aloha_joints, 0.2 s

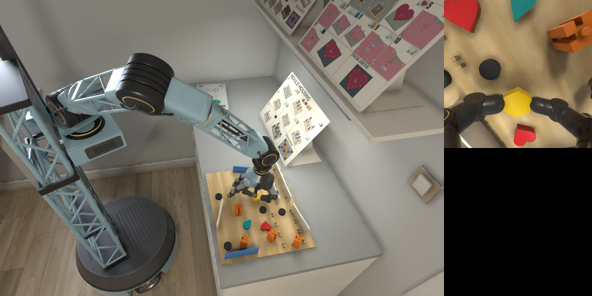R joints 72 57 34 93 -43 44 -141, 536 -541 32, 0 0 -100, -56 83 0, 32, tips 0 -30 158, 30 106 171, 0 26 160, -30 106 170. Torso joints 599. Camera 50 -967 966, 41 57 -71, 82 -57 1
[1.255, 0.998, 0.602, 1.621, -0.758, 0.772, -2.468, 0.21, 0.000, -0.030, 0.158, 0.030, 0.106, 0.171, 0.000, 0.026, 0.160, -0.030, 0.106, 0.170, 0.599]

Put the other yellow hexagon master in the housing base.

[1.225, 0.919, 0.597, 1.669, -0.699, 0.777, -2.327, 0.11, 0.000, -0.027, 0.157, 0.030, 0.104, 0.171, 0.000, 0.021, 0.158, -0.030, 0.105, 0.171, 0.599]
